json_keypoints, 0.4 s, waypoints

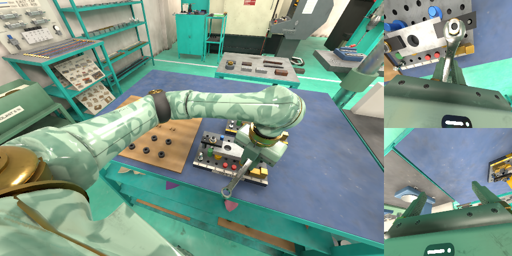R 533 -306 1059, 48 1 -87, 0 100 1, 110. L 438 19 944, 0 0 -100, -22 -98 0, 18. Base. Camera 156 43 1323, 59 38 -71, 54 -84 0
{"right": {"points": [475.0, -306.3, 1164.0, 533.1, -370.7, 1058.6, 533.2, -240.7, 1059.4]}, "left": {"points": [437.1, 19.9, 1063.8, 433.4, 0.8, 943.8, 441.7, 38.1, 943.7]}, "base": [0.0, 0.0, 0.000]}

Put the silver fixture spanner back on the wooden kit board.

{"right": {"points": [475.3, -304.1, 1164.6, 532.7, -369.0, 1059.1, 532.9, -239.0, 1059.4]}, "left": {"points": [431.0, 18.4, 1063.8, 429.7, 7.9, 943.8, 433.2, 27.9, 943.7]}, "base": [0.2, 0.1, 0.000]}
